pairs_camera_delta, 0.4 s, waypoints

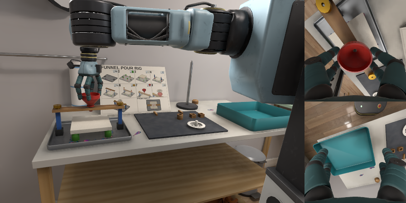R 569 -142 839, -5 96 26, -100 -5 -4, 112, tips 19 -66 131, 19 66 131, -19 66 131, -19 -66 131. L -253 -28 705, -6 96 26, 18 -24 95, 63, tips 19 39 131, 19 -40 131, -19 -42 131, -19 40 131. Base. Camera 338, 6 -96 -26

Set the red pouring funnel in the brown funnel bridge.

R: position x=+0 y=+0 z=+0 rotation rx=+0.0 ry=+0.0 rz=+0.1 | L: position x=+55 y=-32 z=+2 rotation rx=+0.1 ry=+0.0 rz=+0.1 grip=+21 thumb thumb_x=+0 thumb_y=+11 thumb_z=+0 index index_x=+0 index_y=-9 index_z=+0 middle middle_x=+0 middle_y=-8 middle_z=+0 ring ring_x=+0 ring_y=+10 ring_z=+0 | base forward=+0 left=+0 turn_left=+0.0
